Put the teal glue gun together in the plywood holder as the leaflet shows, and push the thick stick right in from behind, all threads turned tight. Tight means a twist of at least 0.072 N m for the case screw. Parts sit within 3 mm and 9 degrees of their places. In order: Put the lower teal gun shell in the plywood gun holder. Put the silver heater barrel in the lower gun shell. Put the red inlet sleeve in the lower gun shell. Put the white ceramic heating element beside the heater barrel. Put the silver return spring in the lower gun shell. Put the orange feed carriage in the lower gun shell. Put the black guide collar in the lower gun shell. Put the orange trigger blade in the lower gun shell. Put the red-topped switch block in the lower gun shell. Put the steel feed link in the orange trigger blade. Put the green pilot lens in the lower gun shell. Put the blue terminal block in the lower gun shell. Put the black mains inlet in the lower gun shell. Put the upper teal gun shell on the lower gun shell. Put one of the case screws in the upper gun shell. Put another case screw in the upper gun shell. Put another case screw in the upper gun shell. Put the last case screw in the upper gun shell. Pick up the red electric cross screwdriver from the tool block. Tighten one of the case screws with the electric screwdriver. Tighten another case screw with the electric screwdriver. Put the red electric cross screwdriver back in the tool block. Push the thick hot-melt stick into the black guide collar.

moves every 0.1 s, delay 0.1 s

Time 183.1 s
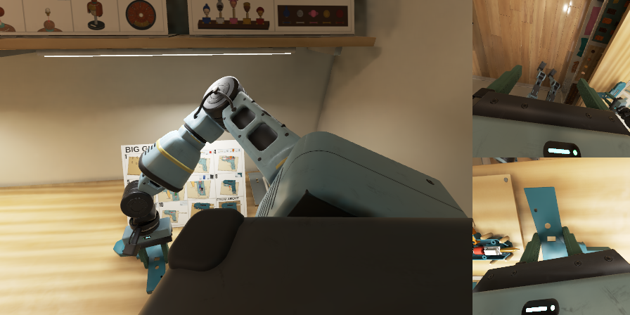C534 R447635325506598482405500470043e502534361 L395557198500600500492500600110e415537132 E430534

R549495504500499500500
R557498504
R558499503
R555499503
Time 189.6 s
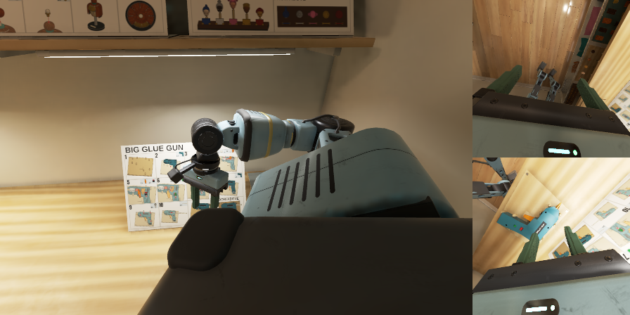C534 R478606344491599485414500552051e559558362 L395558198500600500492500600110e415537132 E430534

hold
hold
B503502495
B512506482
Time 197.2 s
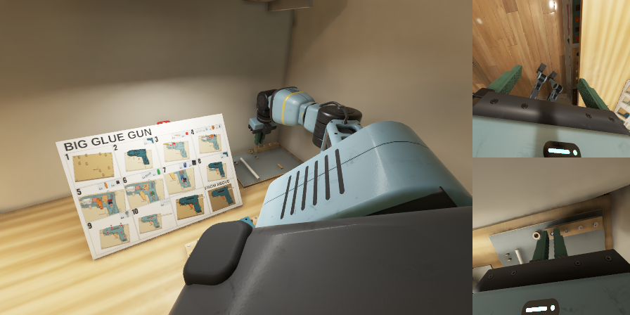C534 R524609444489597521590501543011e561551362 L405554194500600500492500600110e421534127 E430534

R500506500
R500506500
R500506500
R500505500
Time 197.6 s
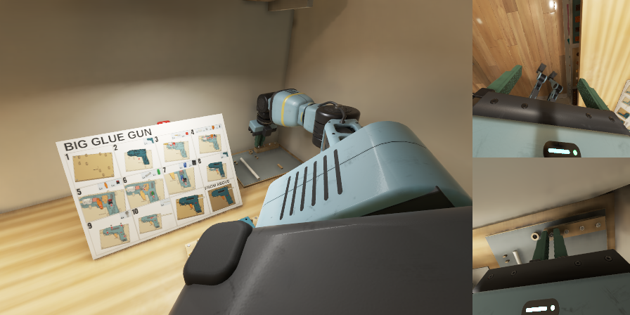C534 R524612444489597521590501543011e561551362 L405554194500600500492500600110e421534127 E430534

R500504500
hold
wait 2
R500500500500500499496
hold
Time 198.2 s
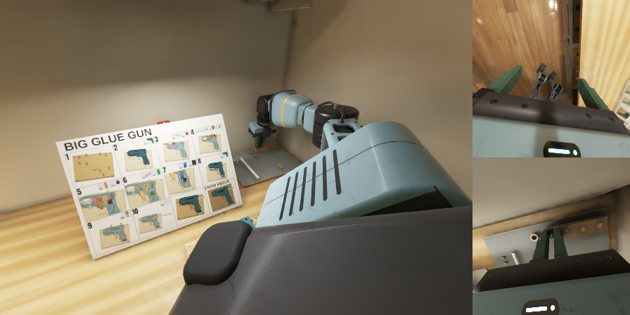C534 R524613445489597521590501543011e561551362 L405554194500600500492500600110e421534127 E430534

hold
hold
R500500500500500500497
R500500500500501500504
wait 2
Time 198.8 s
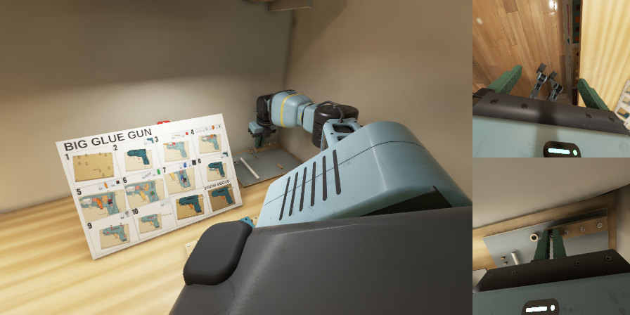C534 R524613445490597521590500543008e560551362 L405554194500600500492500600110e421534127 E430534

hold
hold
R500495500
R500488500
R500482500
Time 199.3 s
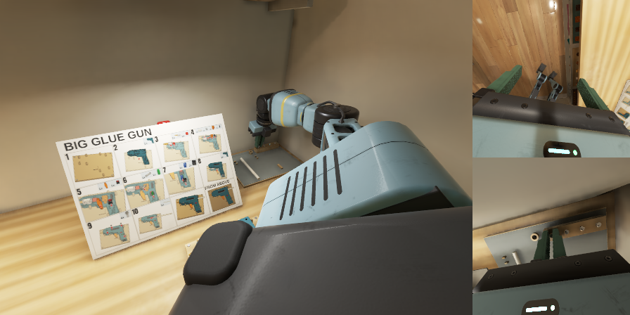C534 R524610444490597521590500543008e561551362 L405554194500600500492500600110e421534127 E430534

R500480500
R499480499500499500500
R498481496500496500500
R495481487500490500500
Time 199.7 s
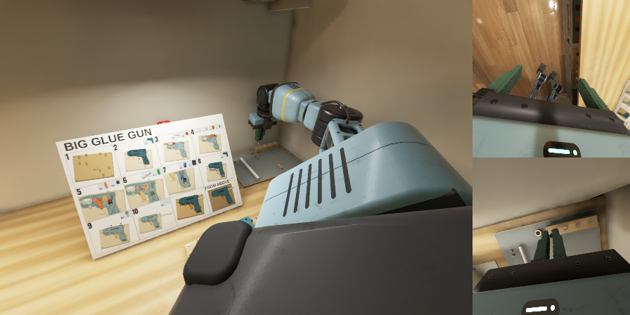C534 R523601444489597521589500545008e562551362 L405554194500600500492500600110e421534127 E430534

R493480477500482500500
R490475467500474500500e519513492
R488470460499469500500
R487468456499466500500
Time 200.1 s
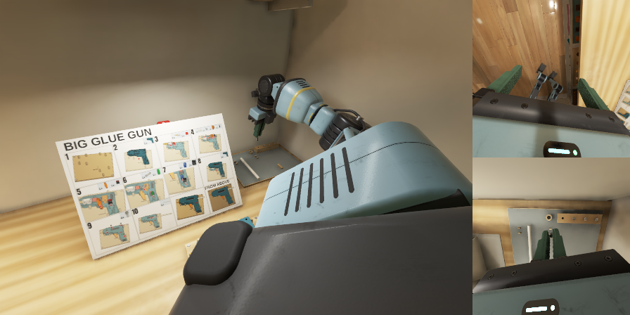C534 R520590430482597517567500574008e570557358 L405554194500600500492500600110e421534127 E430534

R485468455499465500500
R485471453499464500500
R484474452498464500500
R484479450498464500500
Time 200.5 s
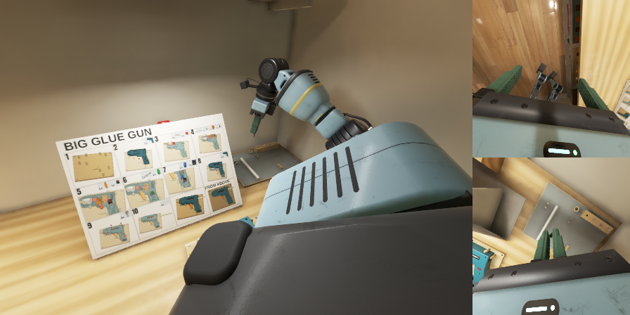C534 R514577410476597505520500598008e573560357 L405554194500600500492500600110e421534127 E430534

R483483449499463500500e503497499
R482488448499463500500e504494499
R481492447498463499500e500494501
R481496446498464500500e497497502
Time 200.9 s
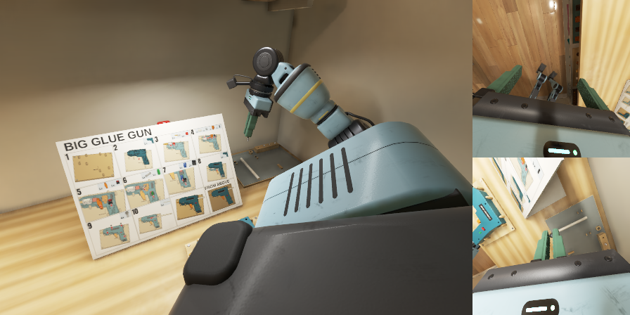C534 R507571387478597492466500594008e574559356 L405554194500600500492500600110e421534127 E430534

R481499445498464500500e497497502
R481501445499464500500
R480502446499464500500
R480502446498465500500
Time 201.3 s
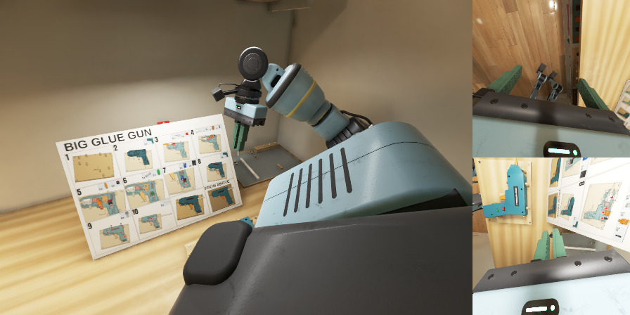C534 R499571364486597482422500563008e571558358 L405555194500600500492500600110e421534127 E430534

R481502446498465500500
R483506446498465500500
R484513447499465500500
R487524451499466500500
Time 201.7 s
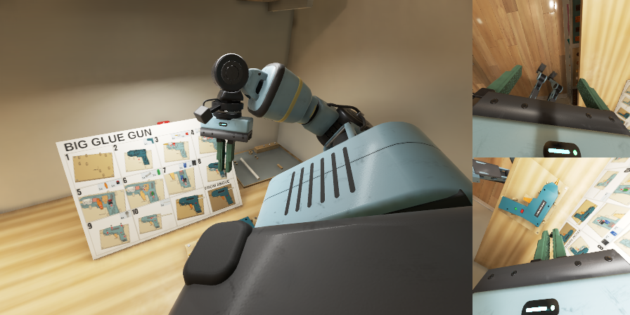C534 R492574341498597478401501515008e564551361 L405555194500600500492500600110e421534127 E430534

R490533454498467500500
R493540459498471500500
R495543465499475500500
R497540472499479500500
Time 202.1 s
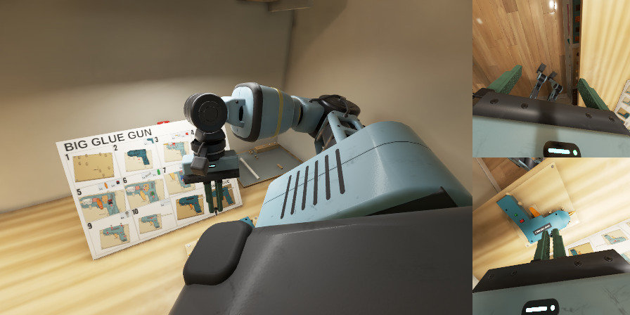C534 R489591323509597478404502471008e556545364 L405555194500600500492500600110e421534127 E430534

R498533478499484500500
R499524485499490501500
R500517492499495501500
R500509497499498500500
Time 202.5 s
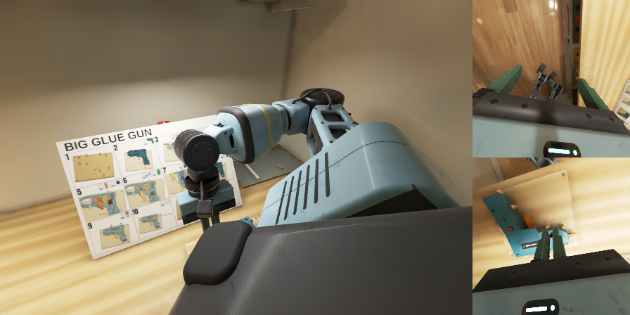C534 R488602317512597479411501455008e550542365 L405555194500600500492500600110e421534127 E430534

hold
hold
R500500501
R499502502502500501500
R497503504503500501500
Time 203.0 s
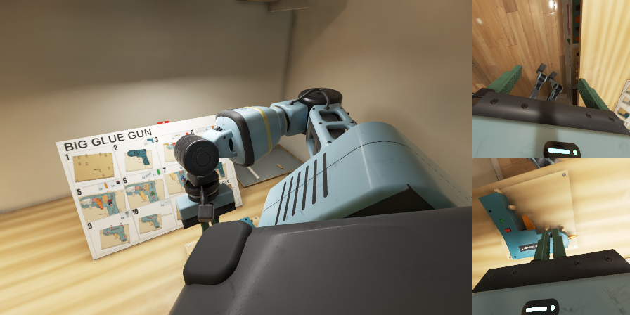C534 R488603317512597479411501454008e549542365 L405555194500600500492500600110e421534127 E430534

R497503503502500501500
R499503502
R500503500
R500503500
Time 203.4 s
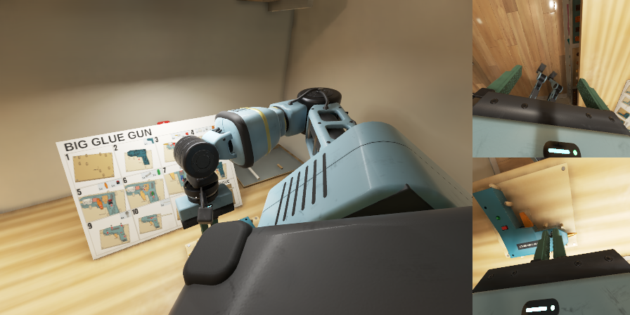C534 R487604318511598482411501454008e549542365 L405555194500600500492500600110e421534127 E430534

R500504500
R500505500
R500506500
R500506500
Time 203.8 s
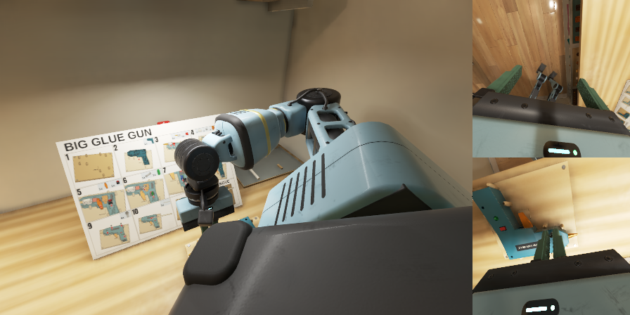C534 R487606318511598482411501454008e548542365 L405555194500600500492500600110e421534127 E430534

R500505500
R500505500
R500505500
R500503500
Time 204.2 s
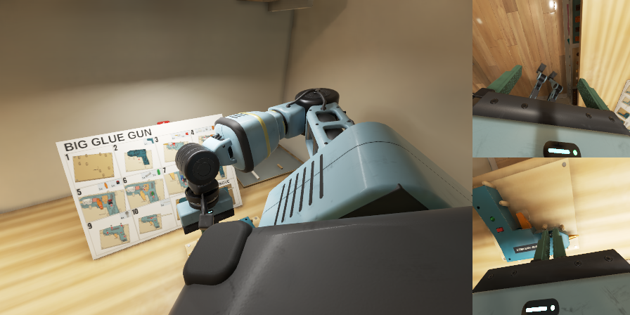C534 R487609318511598482411501454008e548543365 L405555194500600500492500600110e421534127 E430534

R500500500
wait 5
R500500500500500500510
R500500500500500500503
hold
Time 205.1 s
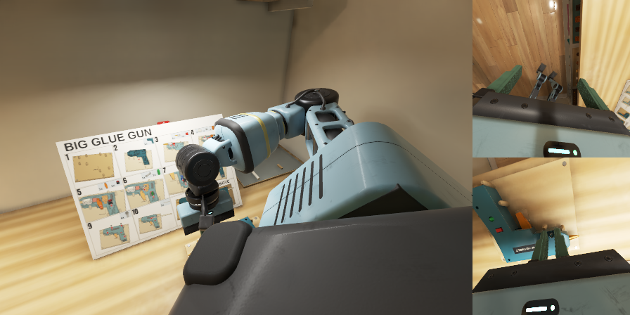C534 R487609318511598482411501454014e548543365 L405555194500600500492500600110e421534127 E430534

R500494501
R501487502500501500512
R503482508500507500500
R505480516500514500500
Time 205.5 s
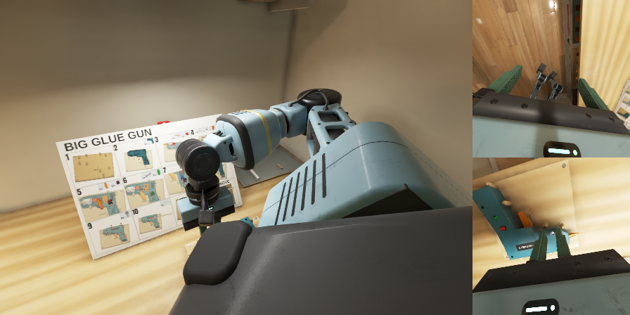C534 R488604320510598481409501458023e552544365 L405555194500600500492500600110e421534127 E430534

R508474527500522500500
R511468537499529499500
R513464541499533499500
R513463542499534499500
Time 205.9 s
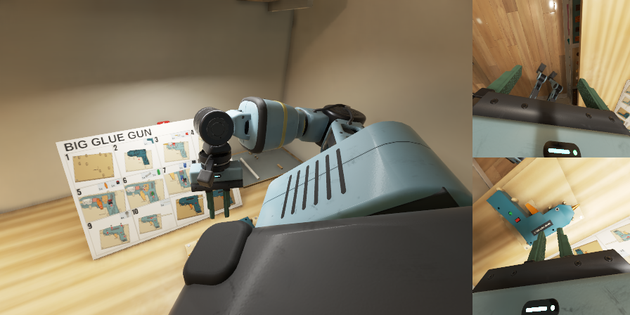C534 R492590334501598478400501498023e566554360 L405555194500600500492500600110e421534127 E430534

R513464542499534499500
R513466544500534500500e511508494
R513470547500535500500
R514476549500536499500
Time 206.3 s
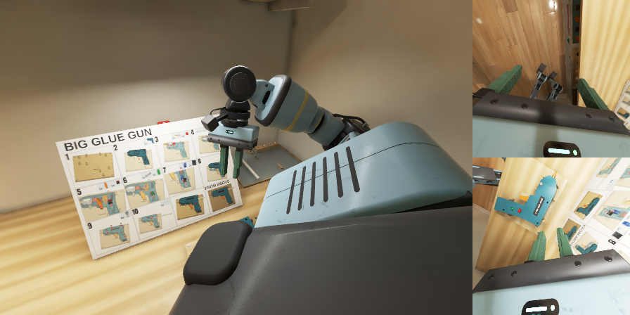C534 R498575354489597479413501549023e571559357 L405554194500600500492500600110e421534127 E430534

R514482551500536499500
R514487553500536500500e507497497
R515494555500536500500e508493497
R515500557501536500500e506493498
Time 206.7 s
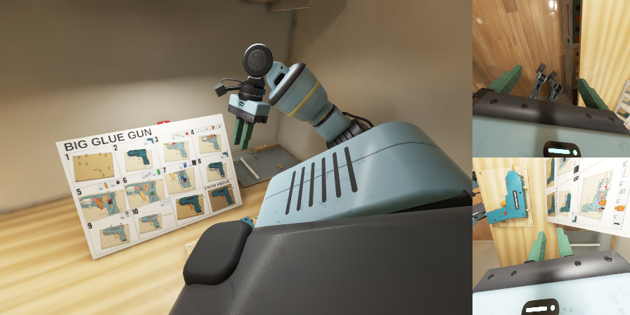C534 R504569376479597486451502587023e574559356 L405555194500600500492500600110e421534127 E430534

R514506558501536500500e505496498
R514510558501535501500
R516514557501535501500
R517518556501535500500
